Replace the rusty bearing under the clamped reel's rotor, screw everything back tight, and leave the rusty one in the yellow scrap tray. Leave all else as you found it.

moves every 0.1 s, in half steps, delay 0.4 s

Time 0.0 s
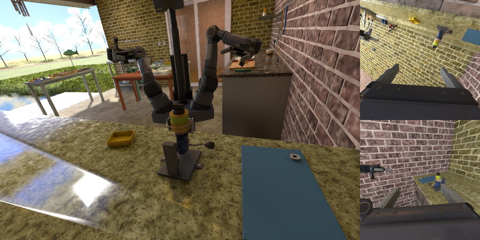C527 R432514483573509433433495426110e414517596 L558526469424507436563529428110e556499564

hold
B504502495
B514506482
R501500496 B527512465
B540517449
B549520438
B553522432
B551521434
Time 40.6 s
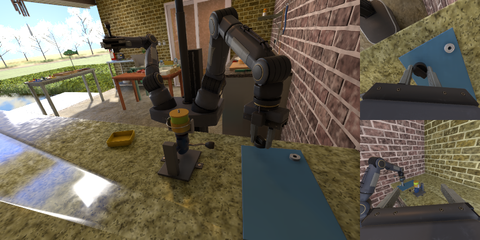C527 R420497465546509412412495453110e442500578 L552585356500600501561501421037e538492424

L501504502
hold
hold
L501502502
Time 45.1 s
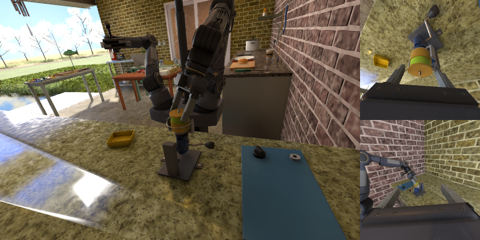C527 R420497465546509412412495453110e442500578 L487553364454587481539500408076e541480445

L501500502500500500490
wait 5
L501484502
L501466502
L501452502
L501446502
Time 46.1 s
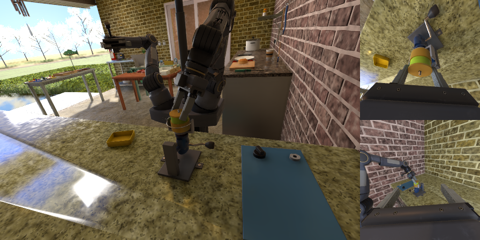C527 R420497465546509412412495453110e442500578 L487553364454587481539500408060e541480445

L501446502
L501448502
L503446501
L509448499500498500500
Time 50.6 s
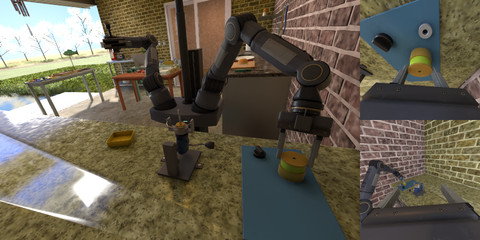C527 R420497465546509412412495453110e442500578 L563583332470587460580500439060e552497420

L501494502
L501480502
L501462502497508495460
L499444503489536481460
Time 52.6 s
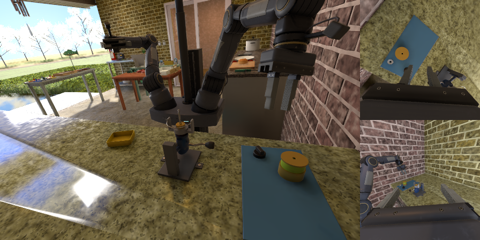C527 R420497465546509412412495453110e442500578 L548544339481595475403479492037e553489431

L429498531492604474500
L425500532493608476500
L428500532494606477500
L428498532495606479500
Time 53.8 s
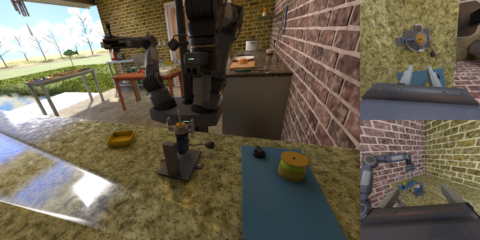C527 R420497465546509412412495453110e442500578 L504541357493599492565511575037e545487432

L476544514504600495500
L488552508504572495500
L498554504503544498500
L501552502502522499500e499504496
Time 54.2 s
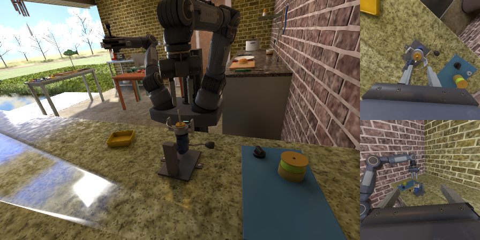C527 R420497465546509412412495453110e442500578 L491544363498600497600502506037e540490428

L502550503
L499538503
L503528501498498501463
L503512501
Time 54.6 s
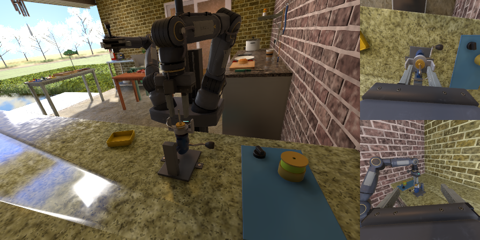C527 R420497465546509412412495453110e442500578 L489556364500600500592500460037e539493424

hold
L501496502500500500500
hold
L501498502
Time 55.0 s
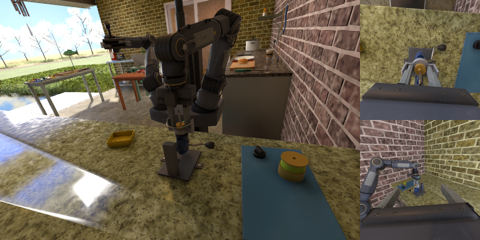C527 R420497465546509412412495453110e442500578 L489563364500600500591500459037e539493423

hold
hold
L501498502500464500500
L501498502500426500500
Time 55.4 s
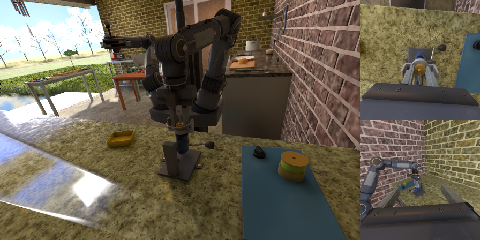C527 R420497465546509412412495453110e442500578 L489563364500600500591500459029e539493423

L501498502500396500500
L501498502500386500500
L501498502500380500500
L501498502500380500500
L501498502500376500500
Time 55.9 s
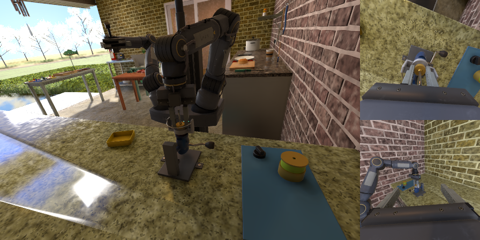C527 R420497465546509412412495453110e442500578 L489563364500600500600500493029e538493424

L503498501500376500500
L503498501500378500500
L504498502500378500500
L502498503500378500500
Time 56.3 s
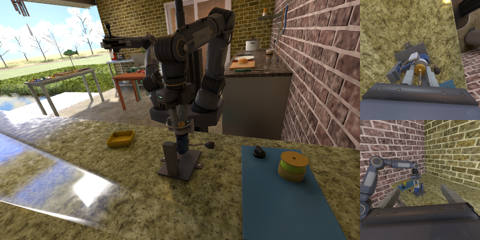C527 R420497465546509412412495453110e442500578 L488563364500600500569500573029e535491426

L502498503500378500500
L502498503500378500500
L502498503500376500500
L502498503500378500500
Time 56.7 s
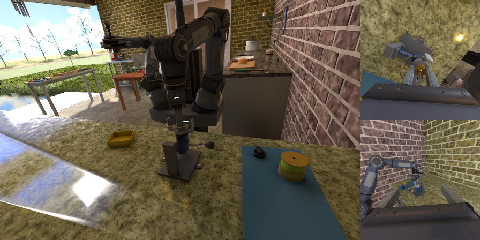C527 R420497465546509412412496453110e442500578 L488563364500600500486500599029e531489428

L502498503500376500500
L502498503500380500500
L502498503500380500500e470496516
L502498503500378500500
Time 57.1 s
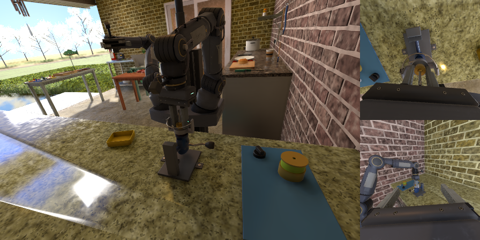C527 R420497465546509412412495453110e442500578 L489563364500600500414500551029e527488430

L502498503500378500500
L501498504500378500500
L501498504500380500500
L501498504500376500500
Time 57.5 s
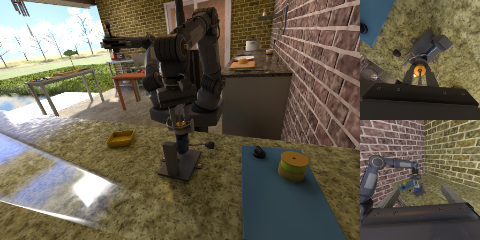C527 R420497465546509412412495453110e442500578 L489563364500600500407500464029e522487433

L499498503500378500500
L501498502500376500500
L501498502500380500500
L501498502500390500500
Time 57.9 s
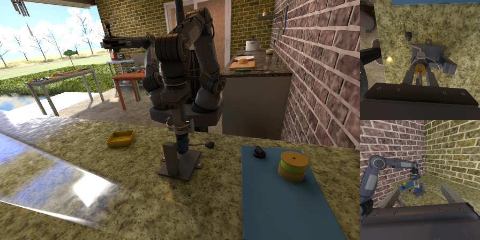C527 R420497465546509412412495453110e442500578 L489563364500600500469500405029e516487436

L501498502500410500500
L501498502500444500500
hold
hold
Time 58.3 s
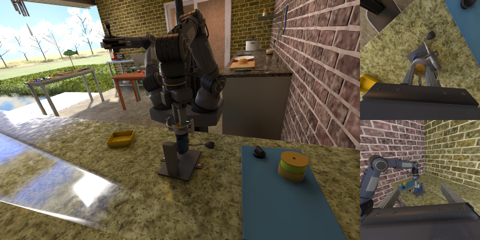C527 R420497465546509412412495453110e442500578 L489563364500600500554500416029e509488438

hold
L501498502500500500510
L501498502500500500509
hold
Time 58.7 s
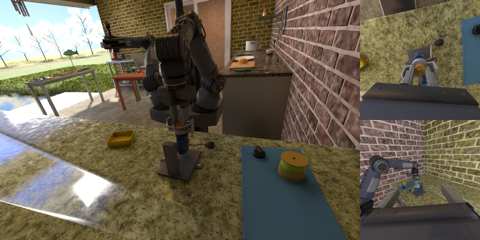C527 R420497465546509412412495453110e442500578 L489563364500600500579500438029e506489439

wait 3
L503500501500520500500
L503500501500554500500
L503498501500586500500
L502498503500608500500
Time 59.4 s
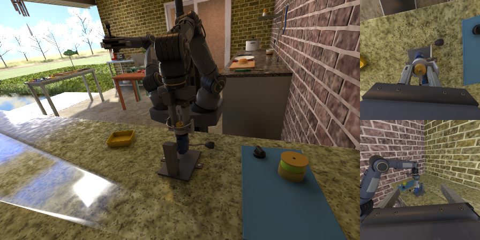C527 R420497465546509412412495453110e442500578 L488563364500600500579500438038e506489439

L502498503498616501500
L501498502500622500500
L503498501500622500500
L503498501500624500500e525500490
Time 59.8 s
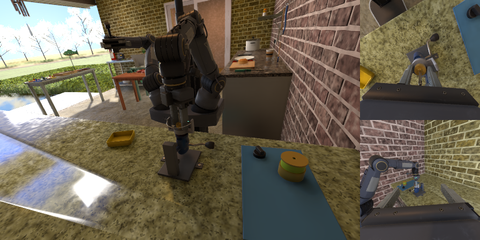C527 R420497465546509412412495453110e442500578 L488563364500600500551500414038e509489438

L503500501500624500500
L501498502500620500500
L501498502500622500500
L502498503500622500500
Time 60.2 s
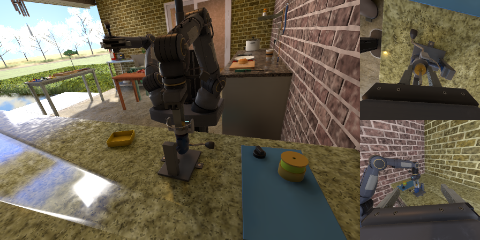C527 R420497465546509412412495453110e442500578 L489563364500600500468500405038e516487436

L502500503500622500500
L503498501500624500500
L503500501500624500500
L501498502500622500500
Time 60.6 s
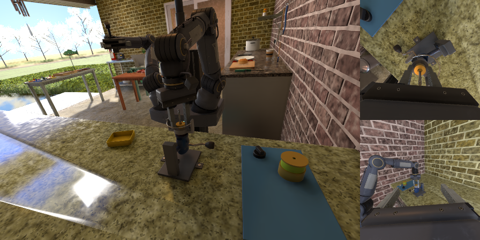C527 R420497465546509412412495453110e442500578 L488563364500600500406500467038e521487434

L501498502500622500500
L501498502500622500500
L501500502500622500500
L501498502500622500500
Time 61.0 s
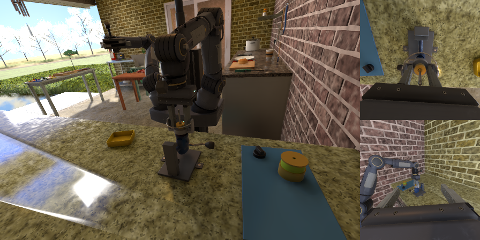C527 R420497465546509412412495453110e442500578 L489563364500600500415500553038e527488431

L503498501500622500500
L503498501498620501500
L501500502498624501500
L502500503500624500500
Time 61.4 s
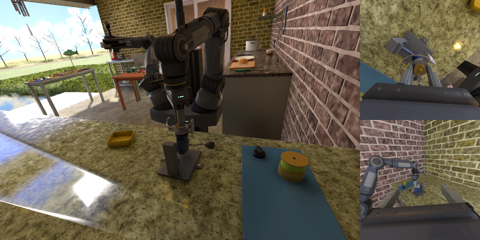C527 R420497465546509412412495453110e442500578 L489563364500600500488500599038e531489428

L501500502500624500500
L501498502500624500500
L501498502500616500500e510506493
L501498502500600500500
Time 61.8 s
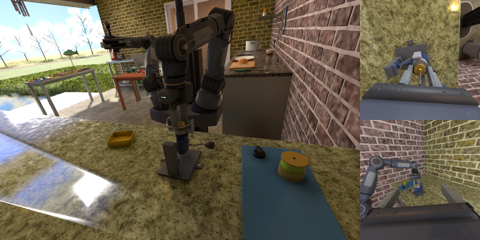C527 R420497465546509412412495453110e442500578 L489563364500600500570500571038e535491426

L499498503498572501462
L501500502498536501500
L503498501500510500500
L501498502
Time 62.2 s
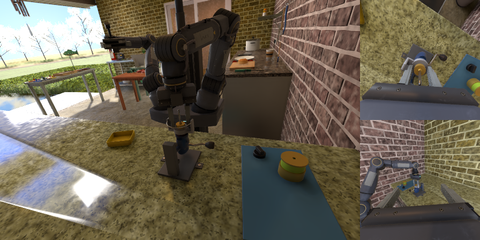C527 R420497465546509412412495453110e442500578 L489563364500600500600500491038e538493423

hold
hold
L501498502500480500500
L501498502500446500500
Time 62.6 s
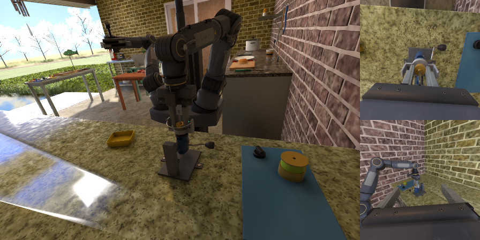C527 R420497465546509412412495453110e442500578 L489563364500600500591500458028e539493423

L501498502500412500500
L501498502500392500500
L501498502500382500500
L501498502500378500500
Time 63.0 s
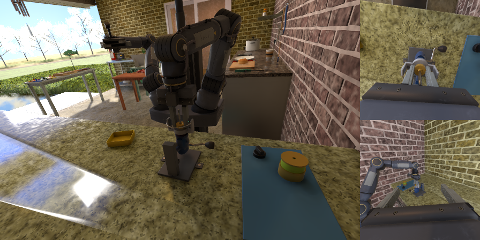C527 R420497465546509412412495453110e442500578 L489563364500600500595500469028e539493423

L501498502500376500500
L501498502500378500500
L501496502500376500500
L502496503500378500500
